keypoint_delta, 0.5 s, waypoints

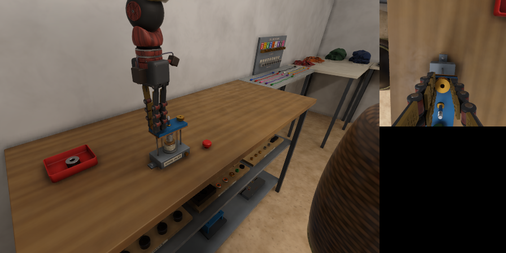R -98 259 484, 0 100 0, -76 0 65, 24. Camera 409, 1 49 87, 100 -1 0

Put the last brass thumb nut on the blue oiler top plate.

R499500499457500501543500501
